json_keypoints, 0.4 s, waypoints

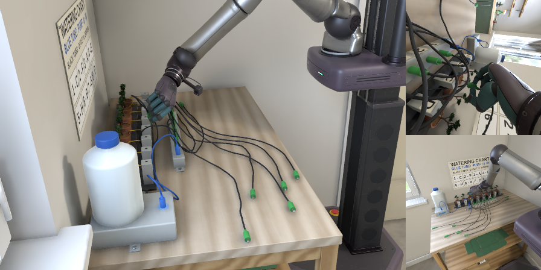R 724 191 986, 79 15 -60, -18 98 0, 1, tips 18 35 106, 18 57 108, 7 45 62, -10 44 56, -22 42 51. Base. Camera 682 1354 1493, -9 -89 -44, -99 13 -5
{"arm": {"points": [629.0, 173.8, 1057.5, 725.5, 180.9, 985.8, 721.7, 201.7, 985.8], "thumb": [17.8, 34.6, 105.8], "index": [18.5, 56.7, 107.9], "middle": [6.7, 44.8, 62.3], "ring": [-10.2, 43.8, 55.7], "little": [-21.8, 42.1, 50.7]}, "base": [0.0, 0.0, 0.000]}

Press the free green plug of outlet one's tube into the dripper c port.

{"arm": {"points": [642.8, 179.9, 1053.1, 739.9, 187.8, 982.3, 736.3, 207.5, 982.3], "thumb": [18.8, 41.6, 102.8], "index": [20.4, 48.7, 103.9], "middle": [6.6, 44.7, 62.3], "ring": [-10.4, 43.8, 55.6], "little": [-21.3, 42.1, 50.8]}, "base": [0.1, 0.0, 0.000]}
